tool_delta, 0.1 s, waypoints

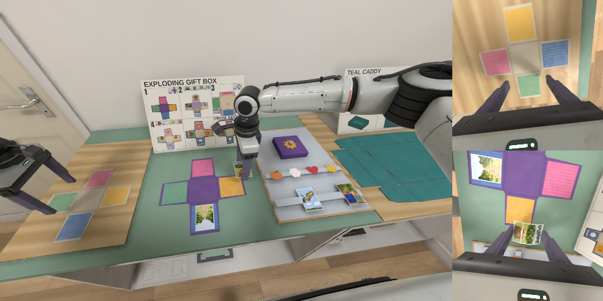R 58 448 359, 1 100 -1, -13 1 99, 76. L -531 455 256, 0 100 0, 14 0 -99, 100. Base. Head -10 45. Camera 509, 0 71 71, 100 0 0

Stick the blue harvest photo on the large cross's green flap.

R580534509499500500499 L500500500500501500500 B500500500 E501500
